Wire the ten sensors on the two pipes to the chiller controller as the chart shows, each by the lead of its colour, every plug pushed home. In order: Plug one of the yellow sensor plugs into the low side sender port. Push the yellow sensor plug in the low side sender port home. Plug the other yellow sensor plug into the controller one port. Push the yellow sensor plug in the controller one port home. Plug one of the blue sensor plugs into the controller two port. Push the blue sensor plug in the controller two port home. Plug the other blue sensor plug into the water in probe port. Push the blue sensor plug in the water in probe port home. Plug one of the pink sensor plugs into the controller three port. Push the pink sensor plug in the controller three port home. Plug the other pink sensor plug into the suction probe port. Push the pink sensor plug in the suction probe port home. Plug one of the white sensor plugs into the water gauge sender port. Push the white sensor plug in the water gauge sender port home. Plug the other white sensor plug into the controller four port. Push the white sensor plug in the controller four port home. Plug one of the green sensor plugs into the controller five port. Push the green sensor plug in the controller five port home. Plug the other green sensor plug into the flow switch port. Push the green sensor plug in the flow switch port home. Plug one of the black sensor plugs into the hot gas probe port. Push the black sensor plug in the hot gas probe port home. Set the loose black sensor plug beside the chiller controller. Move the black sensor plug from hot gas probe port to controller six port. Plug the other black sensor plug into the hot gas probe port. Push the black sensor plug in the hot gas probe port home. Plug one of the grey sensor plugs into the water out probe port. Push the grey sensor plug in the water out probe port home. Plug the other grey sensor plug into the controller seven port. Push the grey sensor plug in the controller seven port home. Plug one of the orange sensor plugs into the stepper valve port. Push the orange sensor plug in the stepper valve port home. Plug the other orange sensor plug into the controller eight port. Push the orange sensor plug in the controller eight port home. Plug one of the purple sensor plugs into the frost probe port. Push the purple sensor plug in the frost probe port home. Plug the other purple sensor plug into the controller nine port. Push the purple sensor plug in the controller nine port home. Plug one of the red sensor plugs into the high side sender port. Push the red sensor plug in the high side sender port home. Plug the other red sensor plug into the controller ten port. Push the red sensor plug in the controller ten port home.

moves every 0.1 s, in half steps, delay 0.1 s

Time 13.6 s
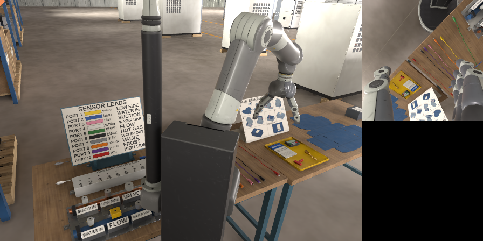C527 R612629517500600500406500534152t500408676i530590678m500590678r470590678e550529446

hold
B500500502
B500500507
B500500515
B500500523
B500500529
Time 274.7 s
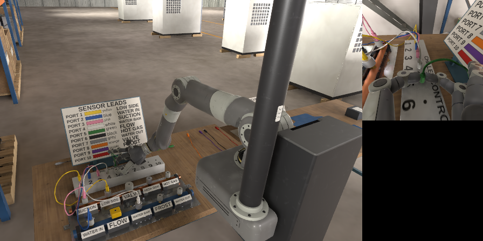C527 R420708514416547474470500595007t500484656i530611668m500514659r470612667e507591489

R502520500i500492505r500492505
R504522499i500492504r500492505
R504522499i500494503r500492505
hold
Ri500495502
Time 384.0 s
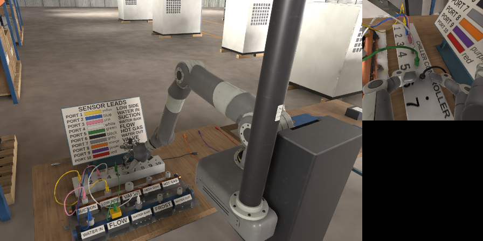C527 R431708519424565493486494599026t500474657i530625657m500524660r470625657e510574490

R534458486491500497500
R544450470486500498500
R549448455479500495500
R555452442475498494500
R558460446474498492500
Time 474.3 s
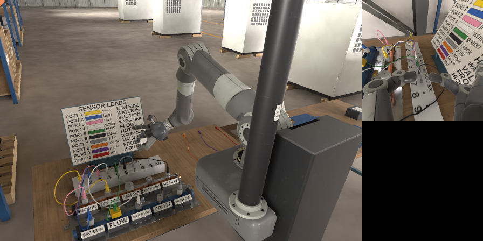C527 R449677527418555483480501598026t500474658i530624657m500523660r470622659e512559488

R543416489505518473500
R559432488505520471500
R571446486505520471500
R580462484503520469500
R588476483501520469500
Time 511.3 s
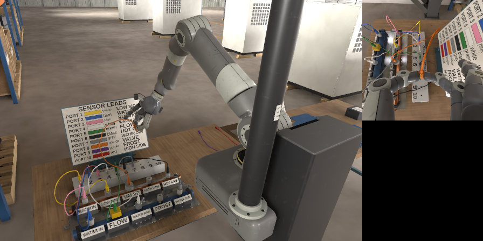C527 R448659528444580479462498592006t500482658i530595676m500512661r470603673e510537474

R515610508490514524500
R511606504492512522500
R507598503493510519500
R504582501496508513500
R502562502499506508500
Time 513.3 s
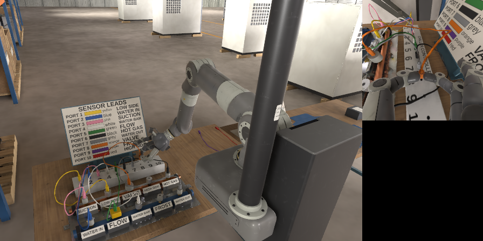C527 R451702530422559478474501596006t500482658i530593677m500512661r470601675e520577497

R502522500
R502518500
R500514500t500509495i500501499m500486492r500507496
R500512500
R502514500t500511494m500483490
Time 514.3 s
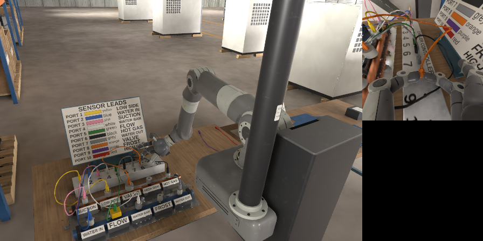C527 R451709531421558478474502597006t500482659i530594676m500511661r470607671e521584498

hold
hold
Rt500516490i500503499m500475483r500503498
Rt500509494i500515493m500487491r500505496
Rt500499499i500518490m500502498r500513490
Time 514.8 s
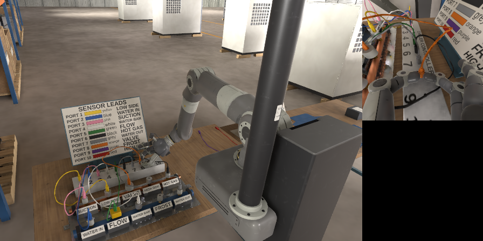C527 R451709531421558478475502597006t500482659i530595676m500511660r470607671e521584498

Rt500496500i500521487m500508500
Ri500516489m500509500r500512491
Rt500496500i500513490r500508493
Rt500498500m500503501r500505496
Rr500505496
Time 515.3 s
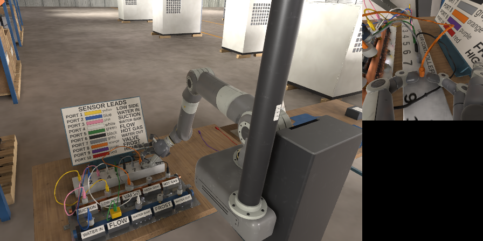C527 R452710530422558478474502597017t500479658i530622660m500519660r470618663e521585498

Rm500499500
Ri500502498r500505496
R500498500r500504496
R498496498
R493494497i500503497
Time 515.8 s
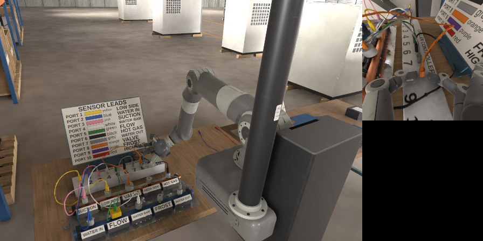C527 R451710530422558478474502597018t500478658i530623659m500519660r470623659e521584498

R491494495i500503497
R491494495
R493494497
R496496499
hold
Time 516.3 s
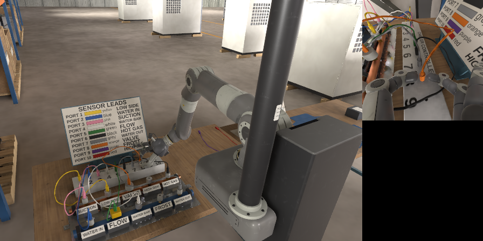C527 R449708530422558478474502597018t500478658i530622659m500519660r470624657e520583497

hold
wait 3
Rt500505500i500502498m500495500
hold
Rt500505500m500495500
Rt500499500i500503497m500499500
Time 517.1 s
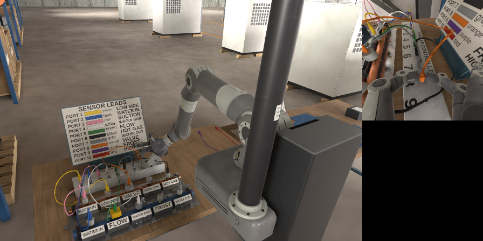C527 R449708529422558478474502597011t500482658i530621660m500516660r470624657e520583497

Rt500505497i500502498m500490495r500497503
Rt500512493i500498501m500480488r500493506
Rt500517489i500495504m500474482r500493506
Rt500516490i500493505m500475483r500492506
R502500500i500495504m500475484r500492506
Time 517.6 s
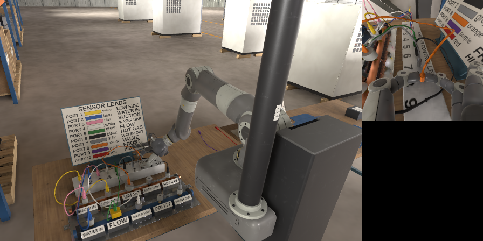C527 R449708529422558478474502597007t500483657i530614666m500514659r470618662e520583497

R502504500i500497502r500492506
R502508500t500515491i500499500r500492505
R502514500r500492505
R502520500i500501499r500492505
R504522499r500492505
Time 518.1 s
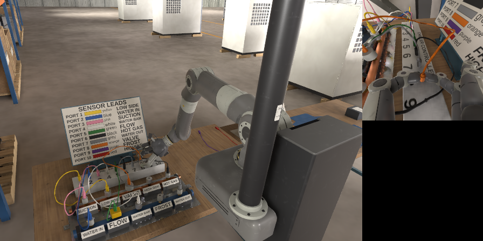C527 R449709530421558478474501597007t500484656i530604673m500514659r470606670e520584497

Rr500492504
R504514499
hold
Rr500496501
hold
R504510499
R504504499
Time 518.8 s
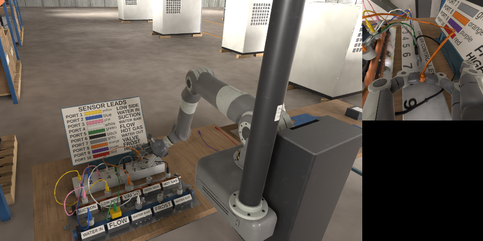C527 R449710530421558478474501597007t500484656i530603673m500514659r470594676e520585498

R502500500
R502498500
R502498500
R502496500
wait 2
Rt500513493i500503498m500477486r500504499
Rt500504497i500513491m500489493r500513494
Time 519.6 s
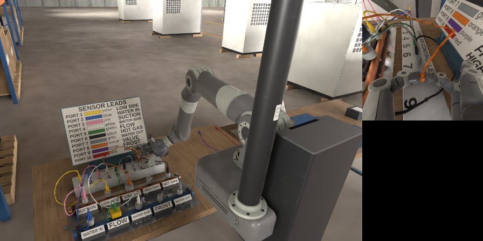C527 R449709529422558478474502597007t500484656i530603673m500514659r470594676e520584498

Rt500494500i500520485m500504499r500522488
Rt500491501i500518487m500509500r500521486
Rt500491501m500510500r500516489
Ri500505496m500508501r500511491
Rt500497501i500505496m500503501
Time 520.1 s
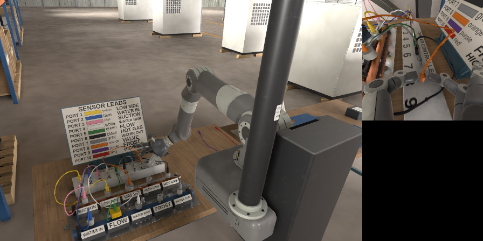C527 R450709529422558478474502597023t500476657i530621661m500522659r470620661e520584498

hold
R502498500m500499500r500503497
R506492501t500501500m500499500
R513480504
R519464505
R523442506e505446495
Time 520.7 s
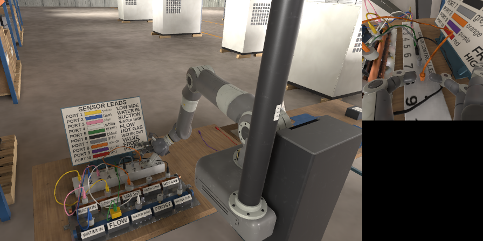C527 R451707530422558478474502597026t500474658i530623659m500524660r470622659e521581498

R525422506502500498500
R521406505503504493500
R514398502502510487500
R516394499503516481500
R524396498506520477500
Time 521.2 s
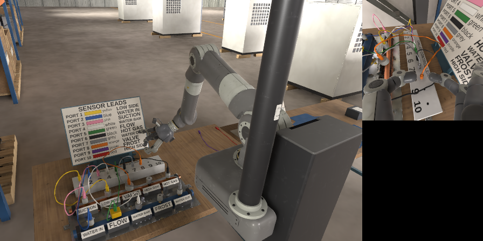C527 R457685531424562483479501598025t500475658i530623659m500523660r470622659e522557493

R540410495506520475500i500503497
R560426494504522473500
R576448495501524471500e493420426
R588470493501524471500e493440436
R596488492501524471500
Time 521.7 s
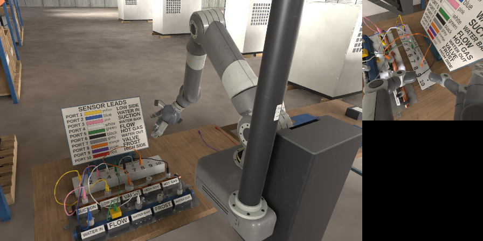C527 R471663531439579502501499600025t500475658i530623659m500523660r470622659e521527472

R600502493499524470500
R603510495497524470500
R603516495497524470500
R601520495495524470500
R601520495495526470500
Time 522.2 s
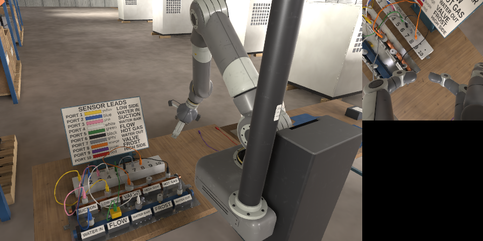C527 R500663529464592512524497597025t500475658i530623659m500523660r470622659e520519462

R600522493493526471500
R601524495491524471500e457526497
R599524497491524471500e450536502
R599524495489526471500e451544508
R599524495487526474500e454552516
